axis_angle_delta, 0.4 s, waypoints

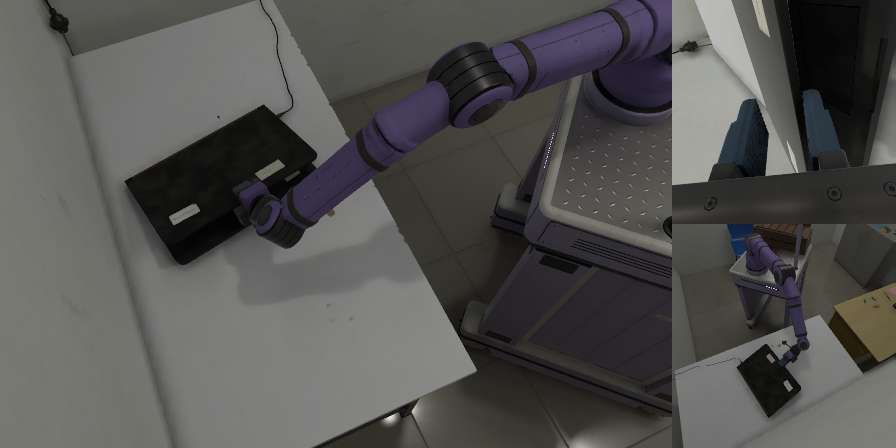R 923 414 104, 69 -45 -57, -48 30 -82, 31. Camera 507 913 1138, 18 -43 -88, -93 -37 -1

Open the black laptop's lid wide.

position: 4.1 -2.5 8.0; rotation: -0.50 -0.86 0.09 2.6; gripper: 3.0
